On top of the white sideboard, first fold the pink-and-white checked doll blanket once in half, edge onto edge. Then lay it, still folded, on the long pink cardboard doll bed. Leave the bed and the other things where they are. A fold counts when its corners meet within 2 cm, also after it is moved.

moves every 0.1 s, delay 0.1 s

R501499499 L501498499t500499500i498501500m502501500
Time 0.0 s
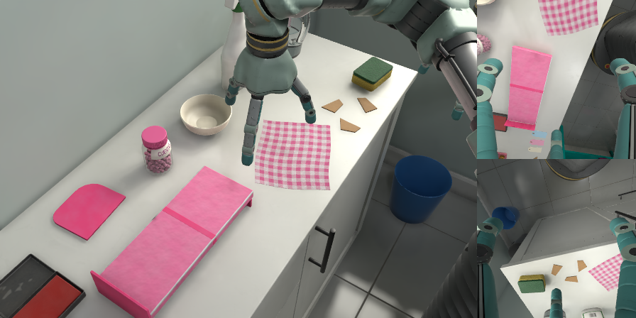C547 R605657437500600500402500480142t500418647i571541647m429541647e676603438 L506641393500600500598500520142t500582647i571459647m429459647e570600416

Lt500497500i495503501m505503501
Lt500488504i480511506m520511506
Lt500487503i480511505m520511505
Lt500488503i480511504m520511504
Lt500493501i480512502m520512502
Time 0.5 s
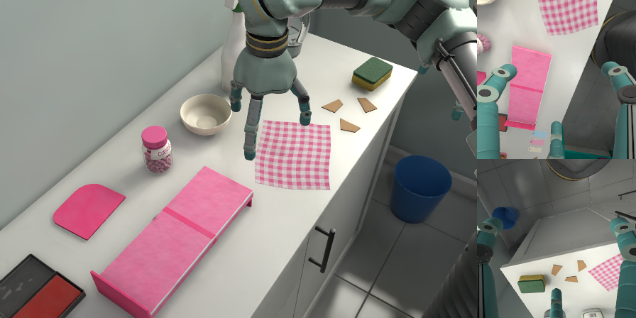C547 R605657437500600500402500480142t500418647i571541647m429541647e675603438 L506641393500600500598500520114t500570650i554469651m446469651e569600416

Lt500493500i480512500m520512500
Lt500493500i481512499m519512499
Lt500493499i481511497m519511497
Lt500490499i483510497m517510497
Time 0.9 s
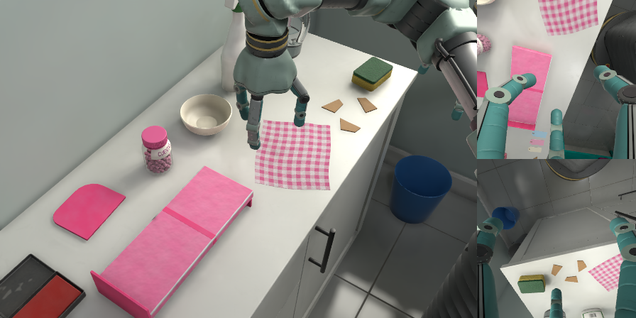C547 R605657437500600500402500480142t500418647i571541647m429541647e675604438 L506641393500600500598500520069t500561650i529483651m471483651e569600416

Lt500489498i485509497m515508497
Lt500488497i486508497m514508497
Lt500491497i486508496m513508496
Lm511506496
